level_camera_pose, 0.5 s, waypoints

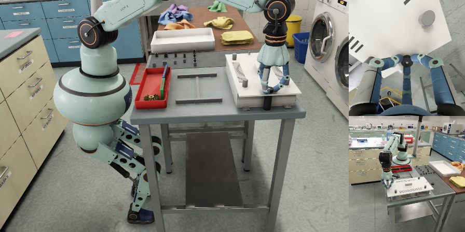R 280 438 818, 0 100 0, 38 0 -93, 21, tips 0 -18 147, 16 9 146, -16 9 146. Base. Camera 513, -4 54 84, 100 7 0
R570609455500600500538500407021t500500500i500500500m500500500 B500500500

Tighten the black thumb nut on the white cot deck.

R570609455500600501428500430006t500511496i489495495m511492494
